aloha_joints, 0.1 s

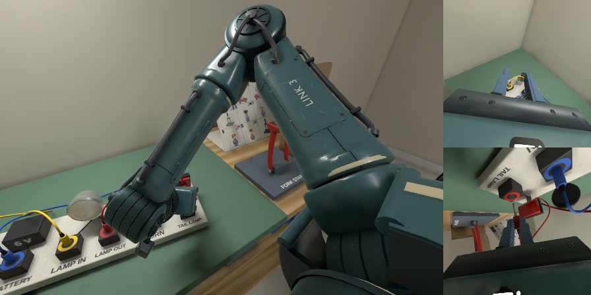R joints 124 21 -132 131 71 -96 -26, 411 -221 114, 52 -61 -60, 76 65 1, 12. L joints 144 16 -122 117 76 -91 -58, 484 139 298, 76 48 -43, 53 -85 0, 31. Torso joints 263. Base. Head -43 32. Camera 95 -61 453, 62 -58 -53, -68 -73 0
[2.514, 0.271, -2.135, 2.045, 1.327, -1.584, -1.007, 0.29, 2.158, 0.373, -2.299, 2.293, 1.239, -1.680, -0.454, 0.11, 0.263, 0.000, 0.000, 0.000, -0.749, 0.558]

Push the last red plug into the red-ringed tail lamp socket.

[2.513, 0.271, -2.135, 2.044, 1.327, -1.584, -1.007, 0.29, 2.142, 0.369, -2.311, 2.285, 1.226, -1.677, -0.454, 0.00, 0.263, 0.000, 0.000, 0.000, -0.749, 0.558]
